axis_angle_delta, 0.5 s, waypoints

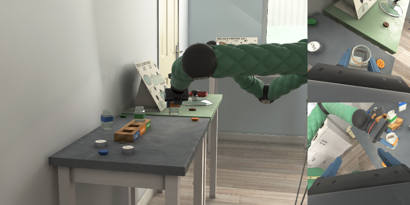R 650 -47 1006, -9 87 -49, 91 -13 -39, 110. L 786 36 845, 40 -66 -64, -86 -52 0, 43. Camera 113 1831 1188, 39 -90 -17, -92 -40 -1

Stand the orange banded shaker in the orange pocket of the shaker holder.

right position: -0.1 0.0 0.0; rotation: -0.22 -0.93 -0.31 0.1
left position: 2.3 7.0 6.6; rotation: 0.00 0.00 1.00 15.7; gripper: 3.3
